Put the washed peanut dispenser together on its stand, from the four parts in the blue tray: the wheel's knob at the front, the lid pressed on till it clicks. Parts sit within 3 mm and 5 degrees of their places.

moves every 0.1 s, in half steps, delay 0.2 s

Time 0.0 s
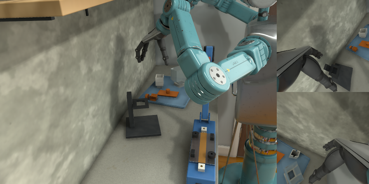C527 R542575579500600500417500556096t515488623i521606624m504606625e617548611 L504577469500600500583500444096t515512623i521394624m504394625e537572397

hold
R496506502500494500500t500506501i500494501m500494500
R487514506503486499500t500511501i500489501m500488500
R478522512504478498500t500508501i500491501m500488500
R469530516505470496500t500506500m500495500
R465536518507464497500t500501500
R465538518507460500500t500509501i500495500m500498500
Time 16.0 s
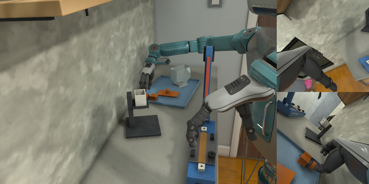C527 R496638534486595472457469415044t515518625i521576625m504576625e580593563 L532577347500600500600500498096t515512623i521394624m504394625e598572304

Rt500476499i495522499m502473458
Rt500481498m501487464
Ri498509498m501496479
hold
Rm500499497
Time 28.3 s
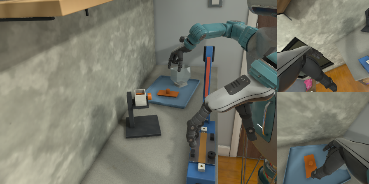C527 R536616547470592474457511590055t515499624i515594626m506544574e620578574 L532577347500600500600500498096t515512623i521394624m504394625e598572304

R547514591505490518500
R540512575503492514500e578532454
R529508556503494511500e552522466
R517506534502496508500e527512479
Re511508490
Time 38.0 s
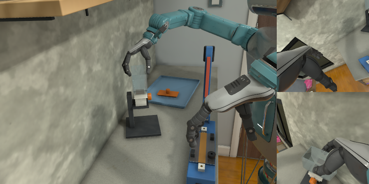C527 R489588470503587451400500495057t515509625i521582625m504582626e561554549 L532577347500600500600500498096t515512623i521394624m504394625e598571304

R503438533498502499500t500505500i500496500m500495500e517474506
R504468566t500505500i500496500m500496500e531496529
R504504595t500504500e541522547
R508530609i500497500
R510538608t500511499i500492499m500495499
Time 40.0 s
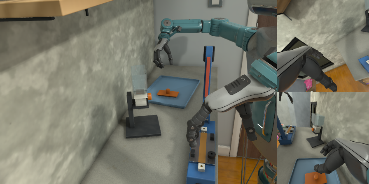C527 R524611542531587461421500438045t515517625i521577625m504577625e597573573 L532577347500600500600500498096t515512623i521394624m504394625e598571304

R499602497500466500500e441528477
R498580499502474501500
R498552499502482501500
R500526500
hold
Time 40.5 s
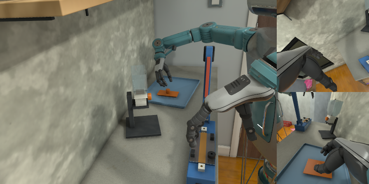C527 R525637543542586472444500417045t515517625i521577625m504577625e583579568 L532577347500600500600500498096t515512623i521394624m504394625e597572304

hold
hold
hold
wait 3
R499514502500498500500
R499526502t500503500i500497500m500497500
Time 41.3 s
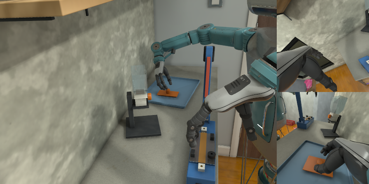C527 R525640543542587474447500415045t515517625i521577625m504577625e581580567 L532577347500600500600500498096t515512623i521394624m504394625e597572304

R500532500498498499500t500505500i500495500m500495500
R500530500t500505500m500495500
R500524500t500501500i500499500m500498500
R500518500t500507498i500496499m500498499
Rt499502500i500498500m500498500
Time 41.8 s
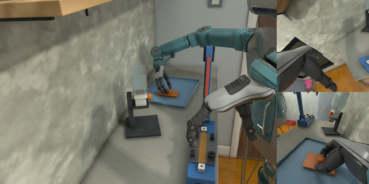C527 R525647543543586474449500414036t516521625i521572625m504573625e579583565 L532577347500600500600500498096t515512623i521394624m504394625e597572304

R500506500t500504499i500497500m500499500
Rt501510498i500494499m500496500
Rt502519495i500488497m500493499
Rt502528490i500482494m500489497
Rt502526490i499483495m500489497
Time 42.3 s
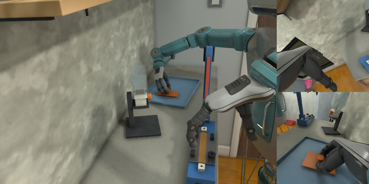C527 R525648543543586474448499414028t516526623i521569625m505571624e578584565 L532577347500600500600500498096t515512623i521394624m504394625e597572304

Rt502526490i499481494m500492498
Rt503523491i499482494m500495499
Rt503526489i499480492m500494498
Rm500494499
Rt503527488i499479492m500492498
Rt504527489
R500500500
R502480501t503525490i499481493m500494498
R502454501500502500500t503524491i499482494m500494499
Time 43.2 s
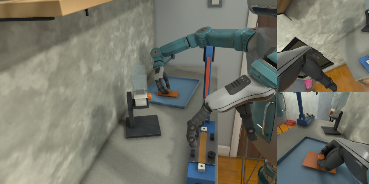C527 R525648543543586474448500414015t515533623i521564624m505563624e578584565 L532577347500600500600500498096t515512623i521394624m504394625e597572304

R500424500500510500500t502517494i499485495m500496499
R500406500500518500500t502513496i499488497m500498500e538460522
R502394501500524500500t502512496e544458523
R502388501500524500500t502514495
R502388501500524500500t502516495i500486496m500497499
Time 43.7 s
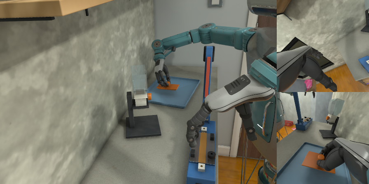C527 R525634543541587472443500418016t515533623i521564625m504563625e584578568 L532577347500600500600500498096t515512623i521394624m504394625e597572304

R502388501500526500500t503517494i500485495
R502388501498526499500
R502386501498526499500t503519494i499484495m500495499
R499388497500526500500t503518494
R496390491500526500500
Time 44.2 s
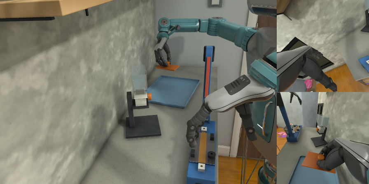C527 R525605543533587463426500433016t516533623i521564625m504563625e595571572 L532577347500600500600500498096t515512623i521394624m504394625e597572304

R486400470498530499500t502517495i499485495m500496499
R475416446498532499500t502515495i499487495m500497498
R463446423500532500500t502514496i499488496m500498499e486476492
R457472407500530500500t502513496i499489496e482476491
R454490400500528500500
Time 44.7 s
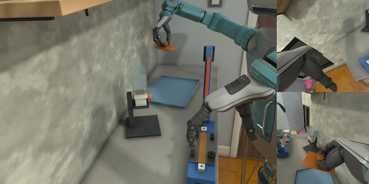C527 R522578537523587456411500455015t516532624i521563625m504562625e596566572 L532577347500600500600500498096t515512623i521394624m504394625e597572304

R452498399498526499500t502514496
R452500399497524501500
R452500399499526502500
R450502398500526500500
R450502398500526500500e443462462
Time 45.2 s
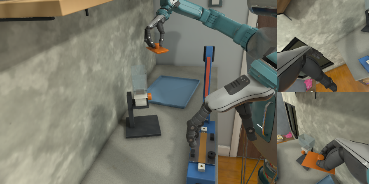C527 R510574512512587451403501478016t516532624i521564625m504563625e588561569 L532577347500600500600500498096t515512623i521394624m504394625e597572304

R450502398499526502500
R452500399499526502500
R455504403499524502500
R458506412500522500500
R469510433500518500500
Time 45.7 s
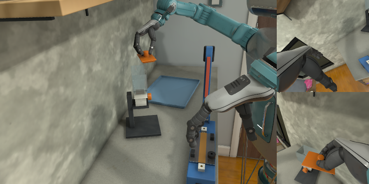C527 R497574485500587450400501501016t516532624i520564625m504563625e573552558 L532577347500600500600500498096t515512623i521394624m504394625e597572304

R480512457499512502500
R491510480499506502500
R497504493t501509497i500491497m501500500
hold
hold
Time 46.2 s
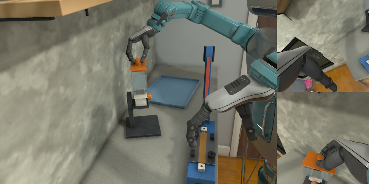C527 R489576470493587450401500514016t516532624i520564625m504563625e563547547 L532577347500600500600500498096t515512623i521394624m504394625e597572304

R499504502502496501500t502511497
R497510501503494502500t502513496i499490497m500499500e498500499
R497514501t502514496e498500499
R500516500
R502518501i500489497
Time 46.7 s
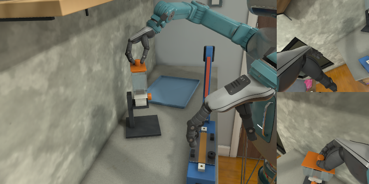C527 R489577470493587451401499512017t516531624i521563625m505563625e562547547 L532577347500600500600500498096t515512623i521394624m504394625e597572304

R500516500t502513496m500498499
R500518500
R500522500501500498500
R499528502t502515495i499488496
R499534502t502517494i499486495m500497500
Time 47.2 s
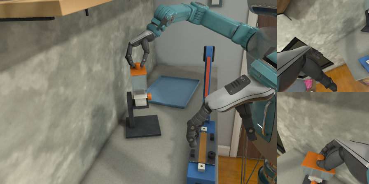C527 R489580470493587451401498511016t516532624i521564625m505563625e562549548 L532577347500600500600500498096t515512623i521394624m504394625e598572304

R500532500t501518494i499487496m499494499
R500530500t501520493i499486495
R500522500m499494498
R500512500
R500504500t501520493
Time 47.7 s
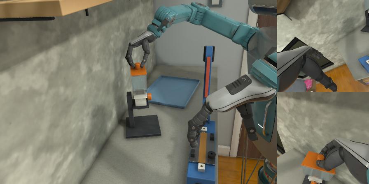C527 R489581470492587451401497511016t517532624i521563625m505563624e563549548 L532577347500600500600500498096t515512623i521394624m504394625e598572304

R500496500
R500492500
R500490500t501517494i499488496m501496499
Rt501513496i500491497m501497499
hold
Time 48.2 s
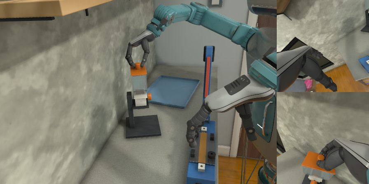C527 R489580470494587452401499511015t515532624i521563625m504562624e562549547 L532577347500600500600500498096t515512623i521394624m504394625e598572304

Rt502512496m500497499
hold
hold
R500502500500502500500
R500504500500504500500
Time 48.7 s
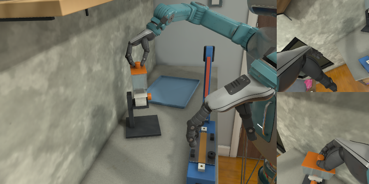C527 R489579470494587452401499511016t516532624i522563625m504562624e562548547 L532577347500600500600500498096t515512623i521394624m504394625e598572304

R500506500500504500500
R500506500500504500500t501510497i499493498e504492500
Rt500503500i500498500m500499500e504492500
R500498500t500499500i500501500m500501500
R500498500t500499500i500501500m500502500
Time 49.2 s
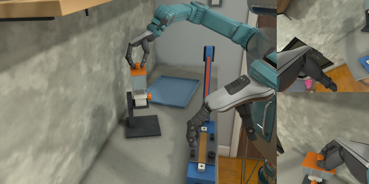C527 R489581470492587452401499514016t516531624i521563625m504562624e562548547 L532577347500600500600500498096t515512623i521394624m504394625e598572304

R500498500t500498500i500502500m500502500
R500496500t500498500i500502500m500503500
R500494500t500494500i500506500m500506500
R500484500t500492500i500507500m500508500
R503472502t500497500i500502500m500502501
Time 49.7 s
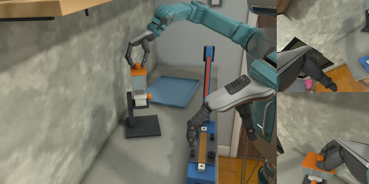C527 R489580470492587452401499515022t515528624i522566625m504565625e562547547 L532577347500600500600500498096t515512623i521394624m504394625e597572304

R515462514t500494501i500504500m500505501
R530460528t500490501i500509500m500510501
R547464546t500485500i500515500m500515500
R558470555t500485500i500515500m500515500
R559476556
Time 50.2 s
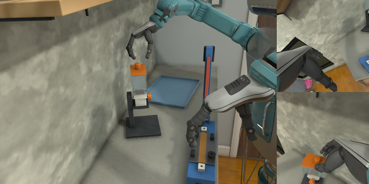C527 R493572474492587452401499515045t515517625i522577626m504577626e565545549 L532577347500600500600500498096t515512623i521394624m504394625e597572304

R553480547
R539484536
R526490523
R513494513
hold
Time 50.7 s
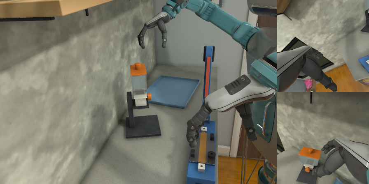C527 R506566486492587452401499515069t515504625i522589626m504589626e578548560 L532577347500600500600500498096t515512623i521394624m504394625e598572304

R500500500
hold
hold
hold
hold
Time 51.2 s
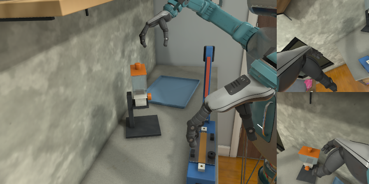C527 R507565487492587452401499515070t515504625i522589626m504589626e579548561 L532577347500600500600500498096t515512623i521394624m504394625e597572304

hold
hold
hold
hold
hold
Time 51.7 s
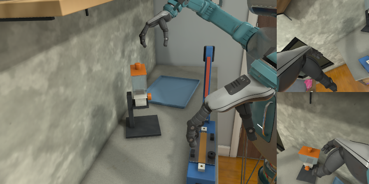C527 R507566487492587452401499515070t515504625i522589626m504589626e579548561 L532577347500600500600500498096t515512623i521394624m504394625e597572304

done
